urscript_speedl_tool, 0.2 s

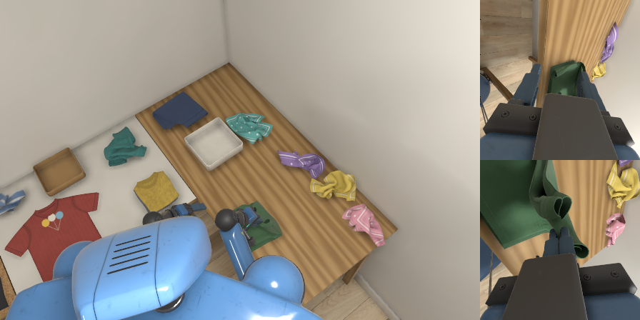R -2 1444 610, 47 82 32, 68 -57 47, 6. L -240 1496 674, 63 64 44, 53 -77 36, 60. Base. Camera 2378, -4 85 52, 100 5 0

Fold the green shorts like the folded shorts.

speedl(in_tool([-0.001, -0.082, -0.011, -0.21, 0.01, 0.01]), a=5) # right
rq_move(238) # right
speedl(in_tool([0.000, 0.000, 0.000, 0.00, 0.00, 0.00]), a=5) # left
rq_move(91) # left
set_base([0.000, 0.000, 0.00])
